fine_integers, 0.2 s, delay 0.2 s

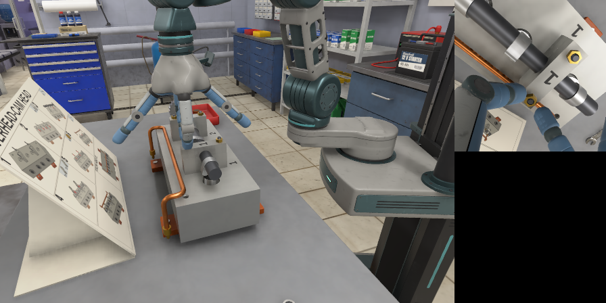R 512 238 180, 0 1 -100, -33 94 1, 20, tips 0 -19 157, 124 0 138, 0 20 157, -124 0 138. Base. Camera 386 738 413, 8 -88 -47, -100 -8 -3
51247,23822,17999,-5237,30974,104,1985,0,-1924,15719,12412,0,13804,0,1961,15734,-12410,0,13807,0,0,0

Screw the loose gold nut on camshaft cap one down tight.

51196,23854,17773,-19184,24875,-18,1607,0,-1624,15719,12413,0,13748,0,1661,15734,-12344,0,13780,-3,0,4
